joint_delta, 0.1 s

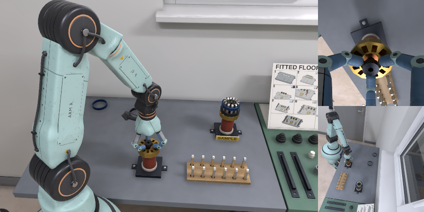R joints 38 10 135 6 31 6, 260 -207 989, 1 0 -100, 65 -76 0, 32, tips 0 -24 132, 21 12 132, -21 12 132. Torso joints 314. Base. Camera -472 -295 1755, 78 5 -62, 6 -100 -1

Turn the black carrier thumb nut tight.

R501501499502501197499t500500500i500500500m500500500 B500500500
